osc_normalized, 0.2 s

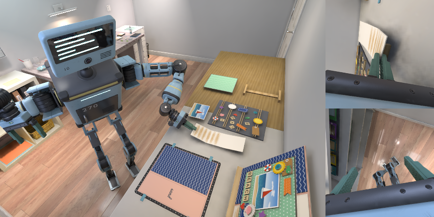R 302 -338 246, 22 13 -97, -48 -85 -22, 110. L 540 418 34, 79 44 -42, -37 -21 -91, 4. Base. Camera 1102 -103 819, -67 38 -63, 54 84 -7

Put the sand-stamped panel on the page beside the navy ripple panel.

[0.000, 0.000, 0.000, 0.000, 0.000, 0.000, -1.00, -0.001, 0.001, 0.038, 0.011, -0.035, -0.001, 0.95, 0.000, 0.000, 0.000]
